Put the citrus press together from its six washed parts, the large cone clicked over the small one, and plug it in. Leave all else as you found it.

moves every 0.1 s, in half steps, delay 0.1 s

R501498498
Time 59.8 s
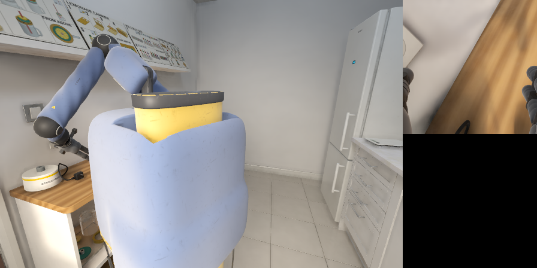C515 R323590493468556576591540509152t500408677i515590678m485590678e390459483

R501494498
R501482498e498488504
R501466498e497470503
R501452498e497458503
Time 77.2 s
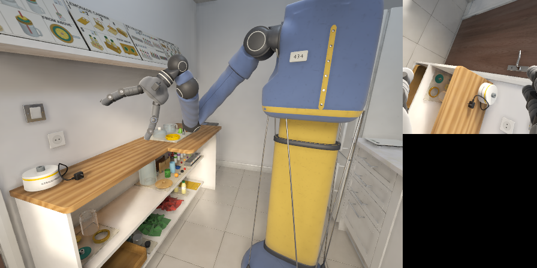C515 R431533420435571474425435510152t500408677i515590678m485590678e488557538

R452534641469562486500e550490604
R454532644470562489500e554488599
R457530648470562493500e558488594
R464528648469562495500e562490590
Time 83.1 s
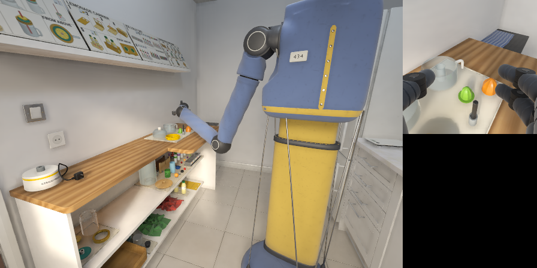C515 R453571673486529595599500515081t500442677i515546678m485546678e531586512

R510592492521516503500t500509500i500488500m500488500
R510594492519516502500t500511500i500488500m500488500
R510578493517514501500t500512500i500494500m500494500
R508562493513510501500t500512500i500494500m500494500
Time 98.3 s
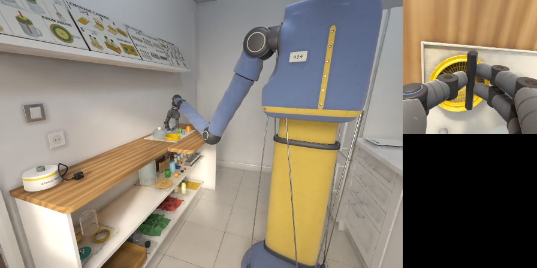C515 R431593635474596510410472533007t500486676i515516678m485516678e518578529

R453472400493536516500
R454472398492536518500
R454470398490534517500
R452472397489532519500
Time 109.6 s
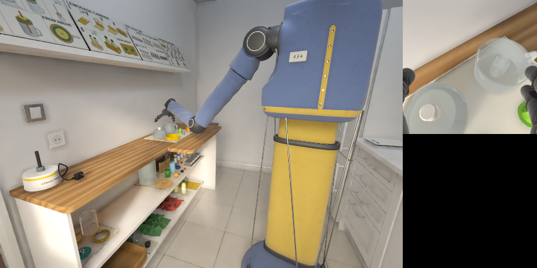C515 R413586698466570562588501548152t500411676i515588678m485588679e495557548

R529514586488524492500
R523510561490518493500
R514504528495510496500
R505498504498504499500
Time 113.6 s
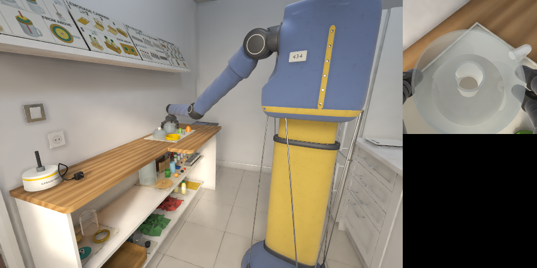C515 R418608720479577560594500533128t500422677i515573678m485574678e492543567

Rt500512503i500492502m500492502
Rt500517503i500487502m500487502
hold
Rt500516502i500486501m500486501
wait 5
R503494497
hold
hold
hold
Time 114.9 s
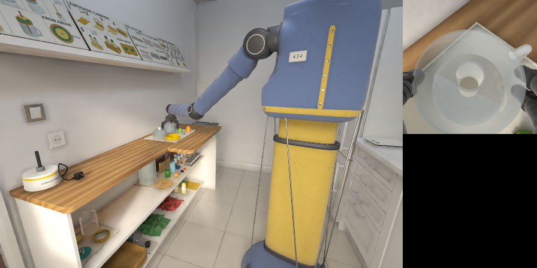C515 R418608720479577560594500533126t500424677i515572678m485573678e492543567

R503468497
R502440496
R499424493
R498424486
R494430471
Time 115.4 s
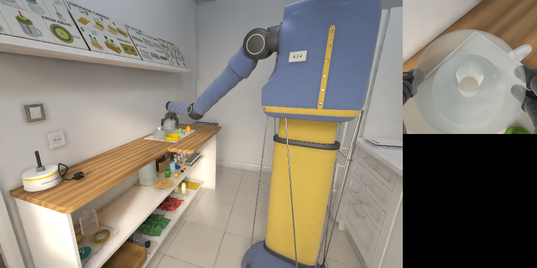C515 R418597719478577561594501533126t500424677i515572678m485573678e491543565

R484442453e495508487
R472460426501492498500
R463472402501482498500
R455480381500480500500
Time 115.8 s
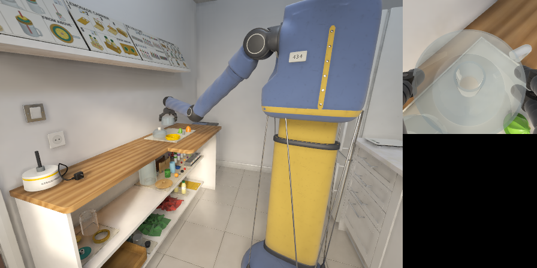C515 R413586707476577560593500537126t500424677i515572678m485573678e492550556

R450480372500482500500
R448482369500482500500
R448484369498482499500e505532441
R447484366498482499500e508530444
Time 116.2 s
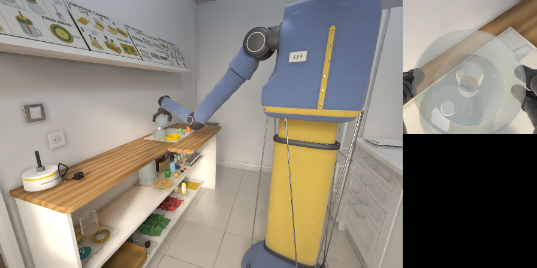C515 R402583681468576556587500549126t500424677i515572678m485573678e493559541

R448484369498482499500e507526446
R449484369497482501500e503522449
R449484369497482501500e503518451
R447484366498482499500e502516452
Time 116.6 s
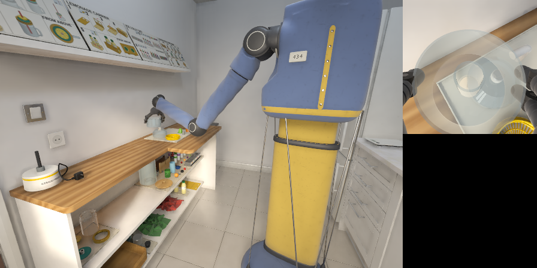C515 R390580653462577552581500559126t500424677i515572678m485573678e496566530

R448482369500482500500e499512458
R448484369498482499500e498510460
R447482370497482501500e496506461
R448482369497482501500
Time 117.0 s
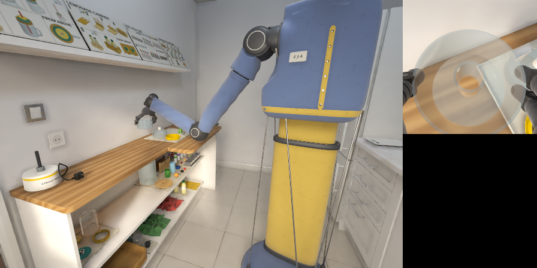C515 R378577625456577547573500569126t500424677i515572678m485573678e498569522

R449482369498482499500
R449480371500482500500
R447482370499482502500
R448482369497480501500e480496456
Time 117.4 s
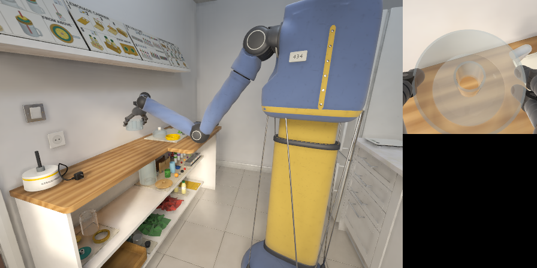C515 R367574597450576541564500577126t500424677i515572678m485573678e498570516

R448480369498480499500e480494462
R449480371498482499500e474490460
R449480371497482501500e472488450
R450480372497482501500e471488443
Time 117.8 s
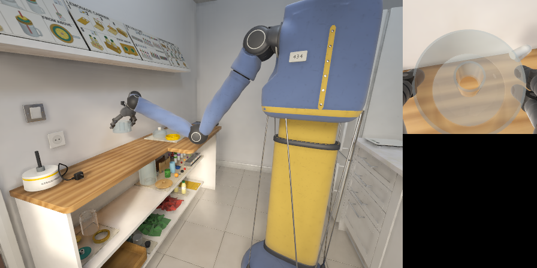C515 R355571569446577534553501585126t500424677i515572678m485573678e494569510

R450480372499482502500e469486438
R449478369499482502500
R449480371500482500500
R449480371498482499500
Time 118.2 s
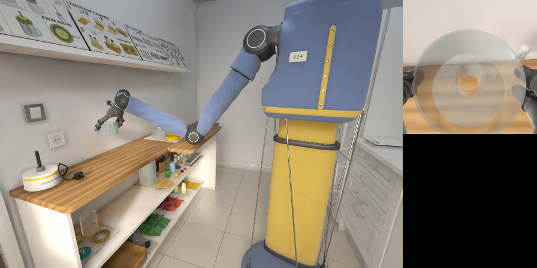C515 R343567541442577527542501591126t500424677i515572678m485573678e488566501

R450480374497482501500
R449480369497478501500e472474412
R452480373499478502500e474474416
R455482381499480502500e474472416
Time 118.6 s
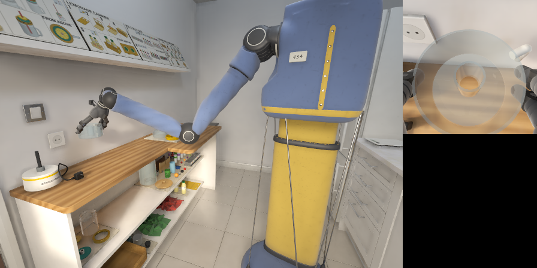C515 R331565513439577518529501596126t500424677i515572678m485573678e482561487

R456484388499482502500e474468416
R455484392499488502500e471464423
R458488393e470460431
R459492391e468456435
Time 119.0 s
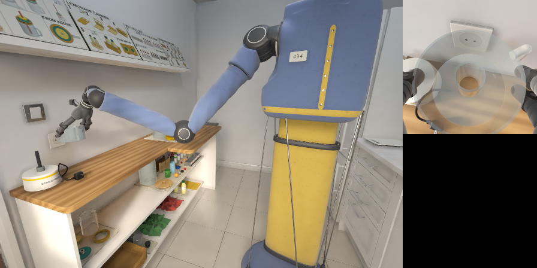C515 R321562489437577512519501598126t500424677i515572678m485573678e476554474

R458490393e468452435
R458492393e469448433
R462492399e471446434
R469494413e475452443
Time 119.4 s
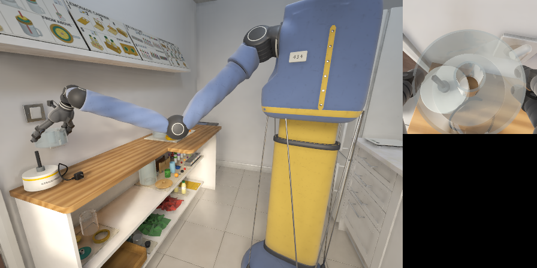C515 R311562466437577512520501598126t500424677i515572678m485573678e470544462

R478496433e480460456
R489496466e489474475
R500494491e494486489
Re495494496
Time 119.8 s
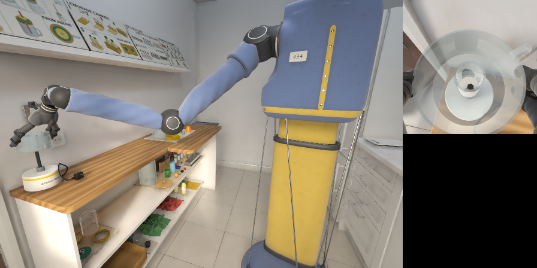C515 R306561454437577512519501598126t500424677i515572678m485573678e468539457

hold
hold
hold
hold
R505494504
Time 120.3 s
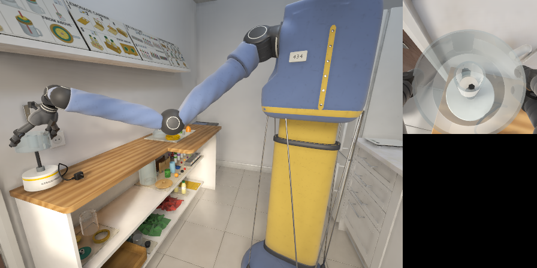C515 R306561454437577511519501598126t500424677i515572678m485573678e468540456

hold
hold
hold
R504514506
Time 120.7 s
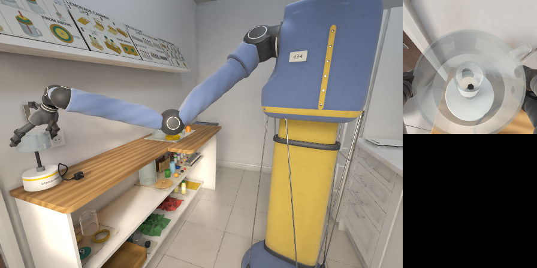C515 R306561454437577511519501598126t500424677i515572678m485573678e468540457

R502532510
R503548508
R502552505
R504558500
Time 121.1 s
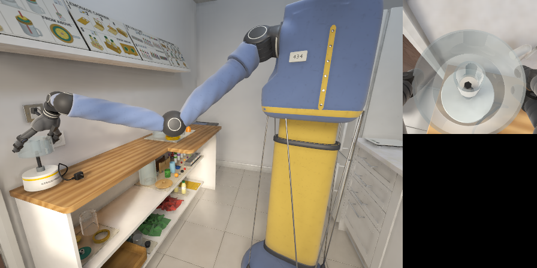C515 R306571456437577511519501598126t500424677i515572678m485573678e470542456

R504556500
R504546500
R504536502
R505518502
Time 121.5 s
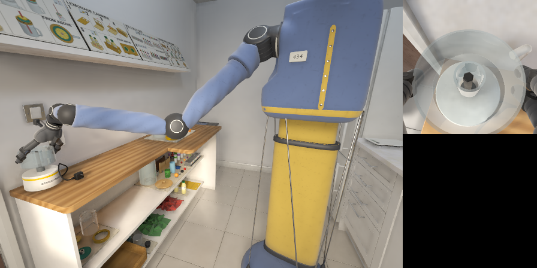C515 R306583455437577511519501598126t500424677i515572678m485573678e473544454

hold
hold
hold
R503500499
R503506497
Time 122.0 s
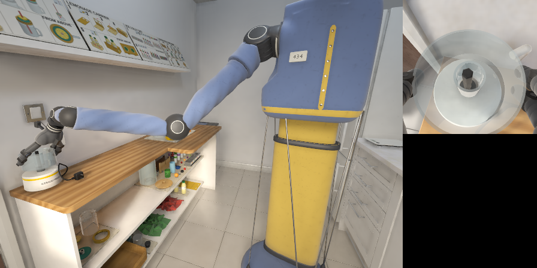C515 R306584455437577511519502598126t500424677i515572678m485573678e473545454

R503510497
R504510500e493496506
R504512502
R504514502
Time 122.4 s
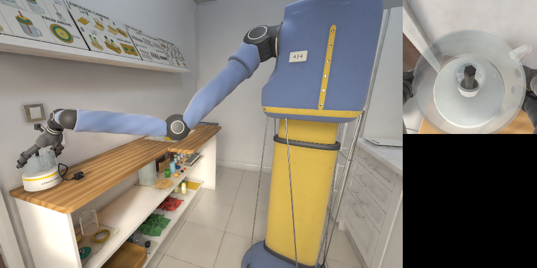C515 R306587455437577511519501598126t500424677i515572678m485573678e474546454

R504514502
R504512502
R504506502
hold
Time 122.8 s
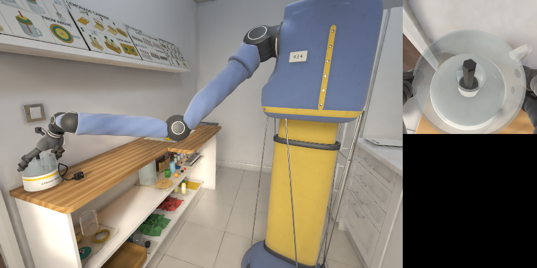C515 R306591455436576511519501598126t500424677i515572678m485573678e474546454

hold
R504502502498500499500t500511501i500489501m500490501
R504500502t500504501i500496501m500497501
R504496502t500499500i500501500m500501500
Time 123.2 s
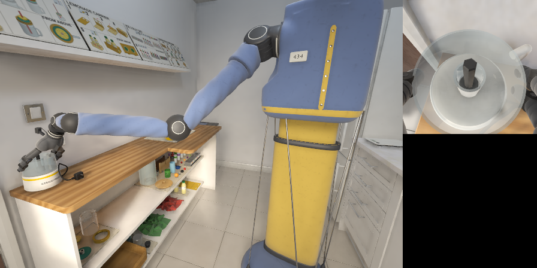C515 R306591455437577511519501598126t500424677i515572678m485573678e474546454

R506490501t500498500i500502500m500502500
R521472498t500497500i500503500m500503500
R537450497t500496500i500504500m500504500
R548436500t500489500i500513500m500512500
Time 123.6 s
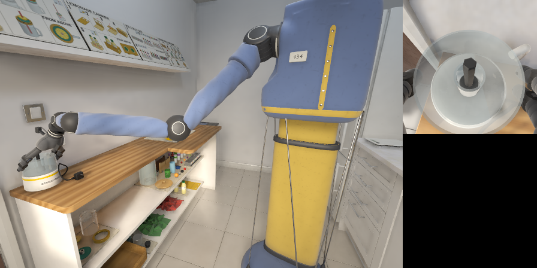C515 R308588455437577511519502598132t500420677i515575678m485576678e477548454

R554436511t500491501i500515500m500513500
R558456537500504500500t500492500m500511500e518528532
R560476562501506498500t500496500e521534545
R565492589499508497500m500501500e525540555
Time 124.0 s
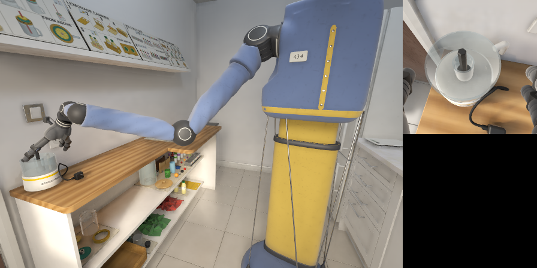C515 R320577459436576512521502598152t500409677i515591678m485590678e483556460

R569498604499510497500
R571502609501510498500
R570502607501510498500
R573502610501510498500e531536571
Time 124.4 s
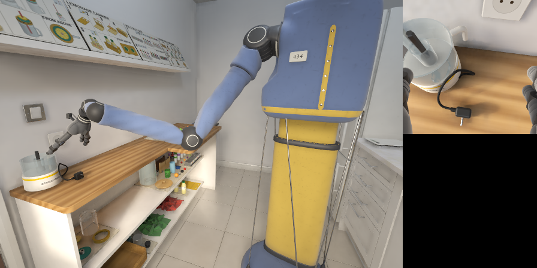C515 R334578481438577515526502596152t500408677i515591678m485590678e491566473

R571502609502510496500e531532578
R570504611502510496500e530528575
R569504608499510497500e532524569
R571504609499510497500
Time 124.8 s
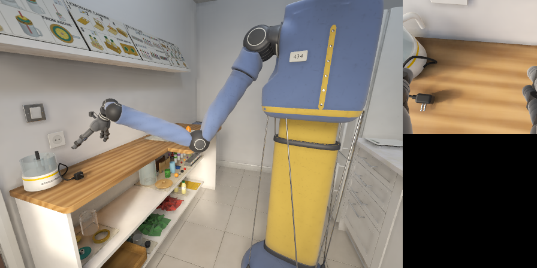C515 R348579504440578519533502594152t500408677i515591678m485590678e500574488

R571502609501510498500
R571502609502510496500
R570504611502510496500
R570502611501510498500
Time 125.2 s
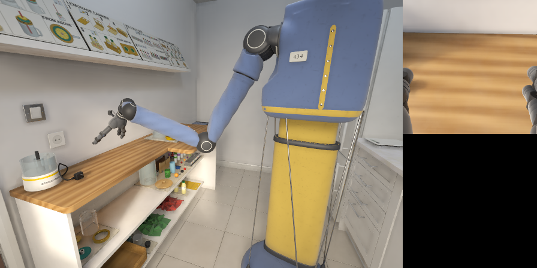C515 R363580527442578523539502592152t500408677i515591678m485590678e509579502

R573504610501510498500e540516551
R570502607499510497500e539512550
R570504611501510498500e537510539
R572504612501510498500e534510522
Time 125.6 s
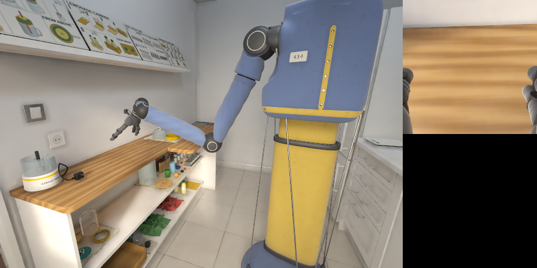C515 R378582550445579526545502589152t500408677i515591678m485590678e519582512

R571504609501510498500e531510514
R571502609501510498500e526506510
R570502607501510498500
R571504609501512498500
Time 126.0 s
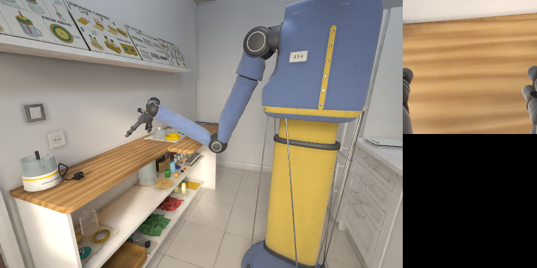C515 R392583573448580530551502586152t500408677i515591678m485590678e526585513

R570504611501512498500
R571506609501514498500
R571506609501516498500
R570506607502516496500
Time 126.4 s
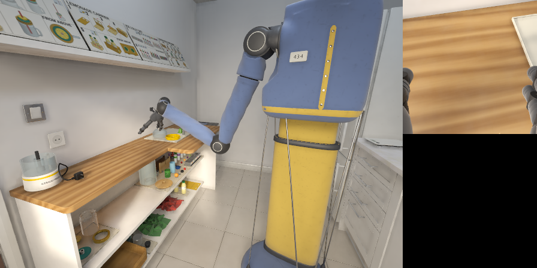C515 R407585596451581533558502581152t500408677i515591678m485590678e529585513

R568506606500514496500
R566508602497512497500
R564510597497510497500
R562512596495510496500
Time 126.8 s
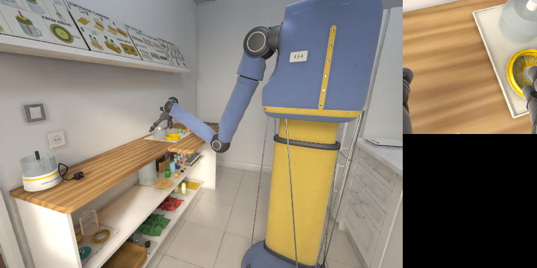C515 R421587619456582536565502576152t500408677i515591678m485590678e527584517

R562512596494512495500
R559516597493514492500
R559518593493516492500
R549514577492514494500
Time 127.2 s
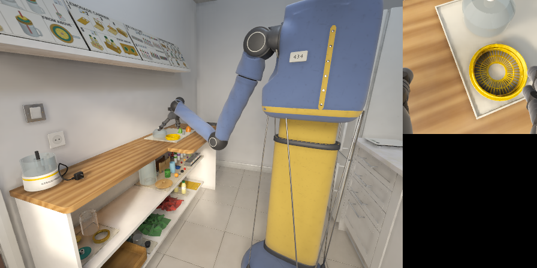C515 R434591639463586535572502570152t500408677i515591678m485590678e527582528

R537512554494510495500
R519504526497506497500
R507498508
hold
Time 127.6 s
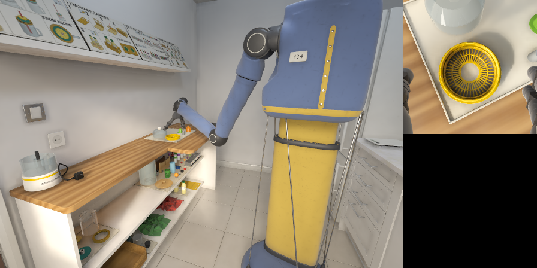C515 R440594649467588534576503565152t500408677i515591678m485590678e528580535

hold
hold
hold
R502498496
R500500496
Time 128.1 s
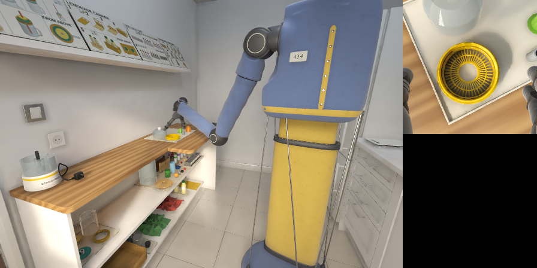C515 R441594649468588534576503565152t500408677i515591678m485590678e528580535

hold
hold
hold
R498518505
R493540510
